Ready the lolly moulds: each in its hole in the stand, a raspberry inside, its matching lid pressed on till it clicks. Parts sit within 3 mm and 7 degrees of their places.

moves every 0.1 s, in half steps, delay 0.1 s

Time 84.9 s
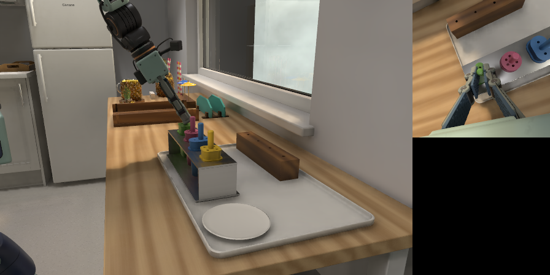C516 R484547464550586508515501401011e416414424

R500532500e508516521
Re507516519
R500528500
R500516500498500503500
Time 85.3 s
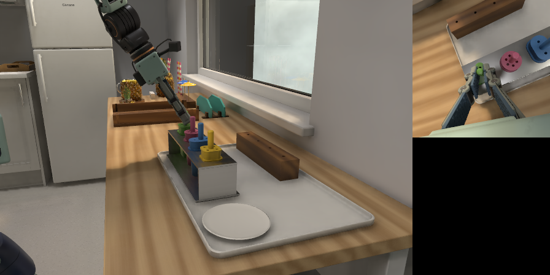C516 R483547464551585508515501401011e416414426

R500504500
R500502500
hold
hold
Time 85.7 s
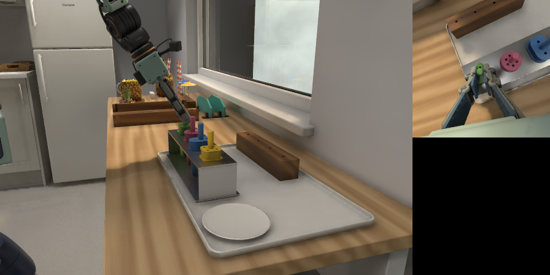C516 R483547464550586508515500401011e416414425

hold
R500502500499500502520
hold
hold
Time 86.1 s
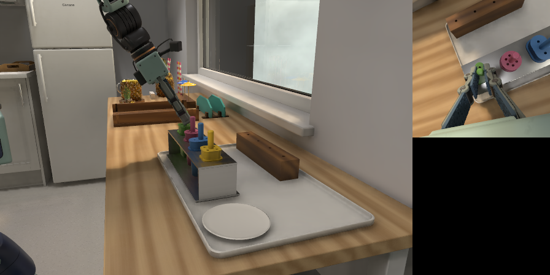C516 R483547464550586507515500401018e416414424

hold
hold
hold
R500494500
R500474500
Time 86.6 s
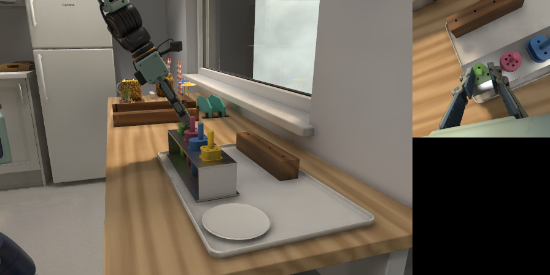C516 R483547464550586507515500401032e416414424

R500450500
R498426499
R497412501500500500540
R497406501500500500540
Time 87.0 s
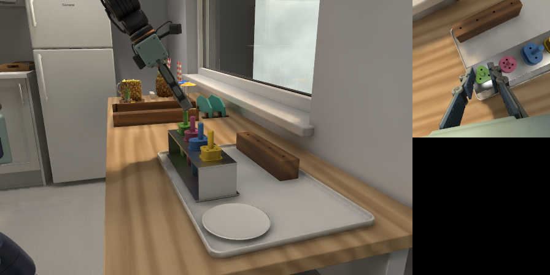C516 R483535464550586507515500401031e414409416

R493406500500500500540
R484412499502500501540
R478436498500500500540
R482482498500500500533
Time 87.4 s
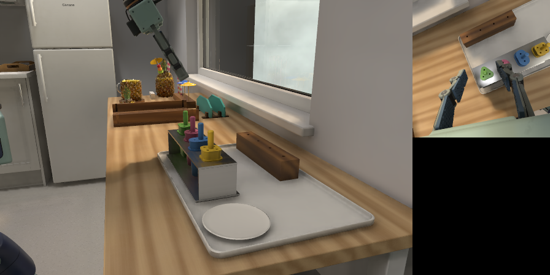C516 R481515463550586508515501401074e406403402

R488518500
R496520500
hold
hold
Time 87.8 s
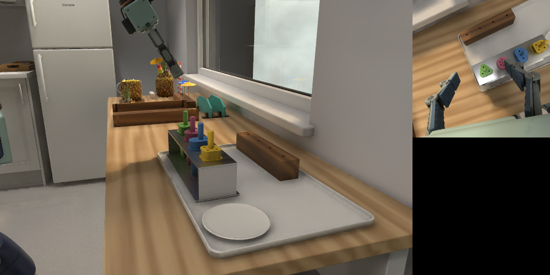C516 R478516463550586508515500401100e404403401

hold
hold
hold
hold
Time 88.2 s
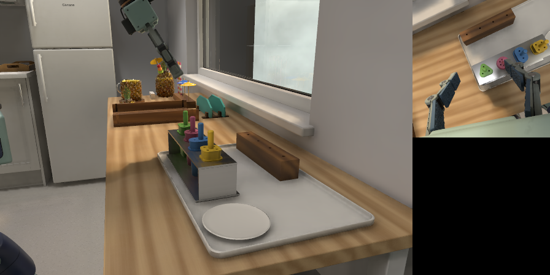C516 R478516463550586508515500401100e404403401

hold
hold
hold
hold
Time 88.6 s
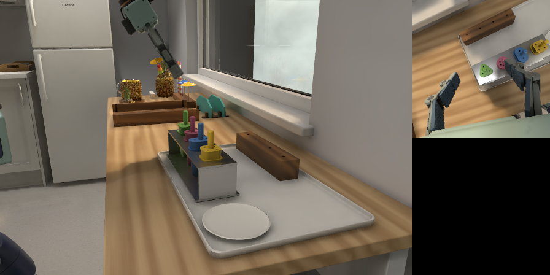C516 R478516463550586508515500401100e404403401

done
